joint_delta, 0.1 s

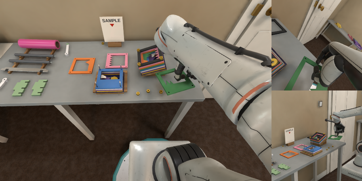R joints -10 -25 131 -65 87 70, 411 -75 871, 2 -2 -100, 29 -96 3, 1, tips 25 51 154, 26 83 156, 9 64 89, -14 60 80, -31 59 73. Torso joints 273. Base. Head 0 54. Camera 12 156 1330, 58 0 -81, 0 -100 0

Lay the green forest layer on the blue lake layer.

R423494488509515476499t501511494i501489494m500500500r500501499l501500500 B500500500
